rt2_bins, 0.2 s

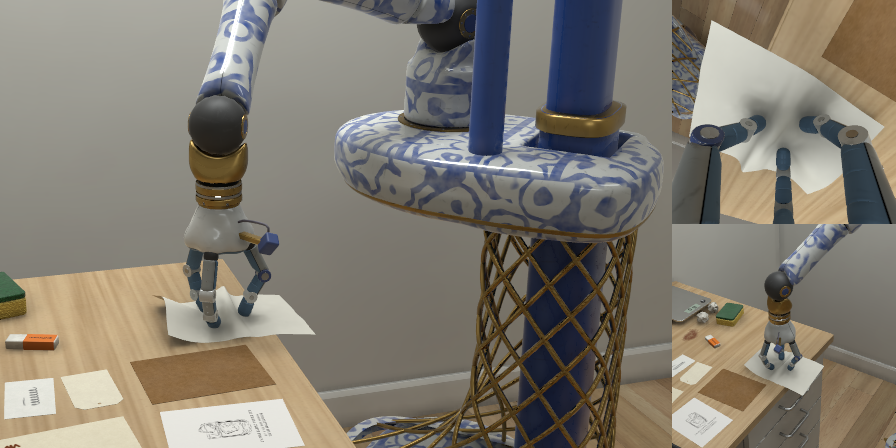R 163 551 774, 0 0 -100, 71 71 0, 43, tips 0 -32 146, 25 14 146, -24 13 146. Camera -562 1726 1362, 41 -86 -32, -90 -44 2

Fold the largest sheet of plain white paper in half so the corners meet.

0 128 128 128 128 128 128 181 128 128 128 128 128 128 128 128 128
